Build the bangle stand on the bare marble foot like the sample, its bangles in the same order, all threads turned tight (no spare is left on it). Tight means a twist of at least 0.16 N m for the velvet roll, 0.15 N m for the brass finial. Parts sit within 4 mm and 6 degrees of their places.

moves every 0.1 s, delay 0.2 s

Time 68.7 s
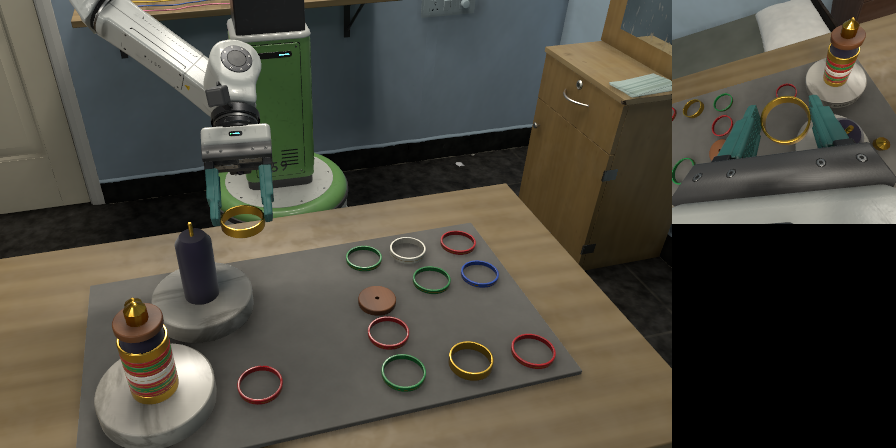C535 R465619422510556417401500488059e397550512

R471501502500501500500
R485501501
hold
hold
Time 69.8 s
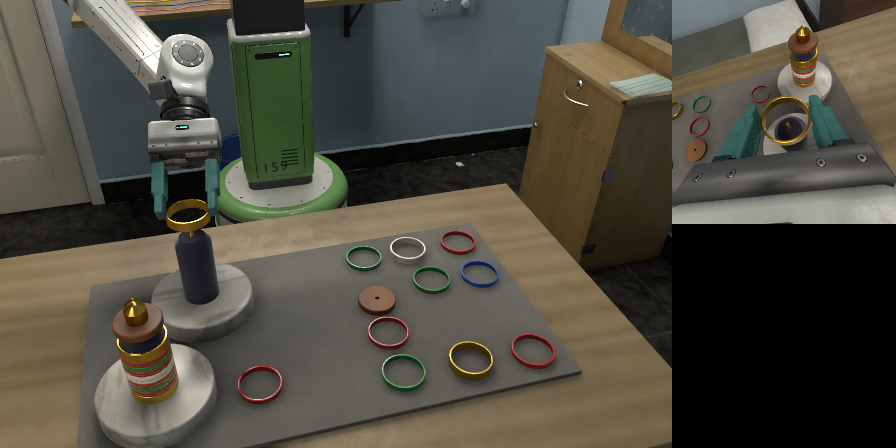C535 R452619424509556417401501490059e393546522

R500509501
R500519501
R500526501
R500529500
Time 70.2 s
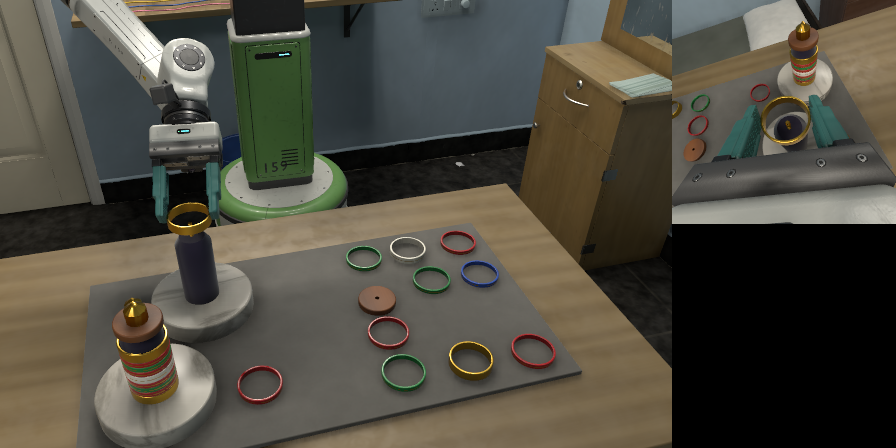C535 R452623424509556417401500490059e394550522

R499531500
R500531501
R500530501
R500530501
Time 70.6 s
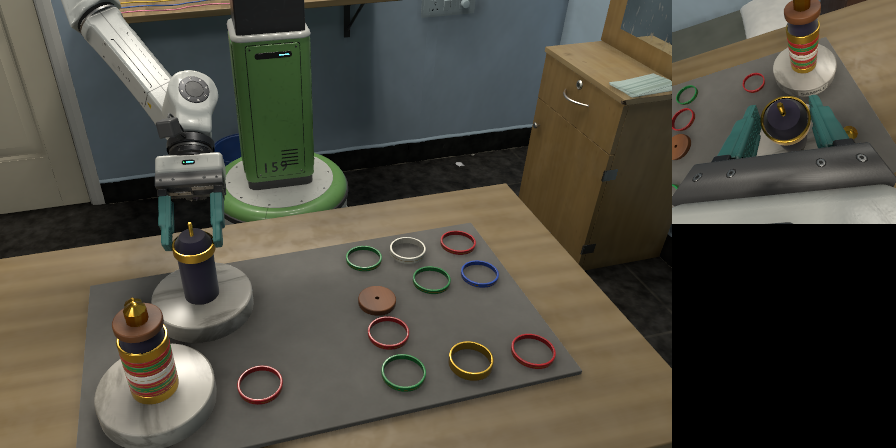C535 R452636424509555417401500490059e397561524

R500530500e513528508
R501529500
R500522500
R500515501500500500514
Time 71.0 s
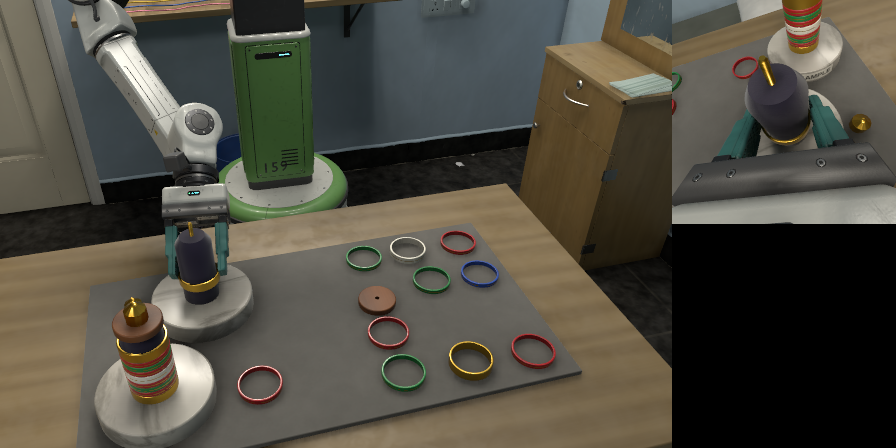C535 R452649424509555417401500490059e403572527

R500508501
hold
hold
hold
